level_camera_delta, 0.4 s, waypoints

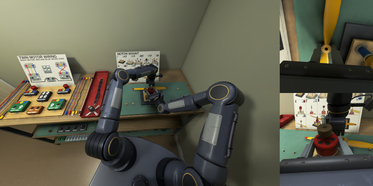R 90 601 499, -32 26 91, 94 0 33, 57. L 100 689 606, 0 100 0, 10 0 -99, 25. Base. Head 20 52. Camera 715, 0 79 62, 100 0 0

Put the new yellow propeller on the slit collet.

R500500500500500500490 L498357481500502500475 E499500
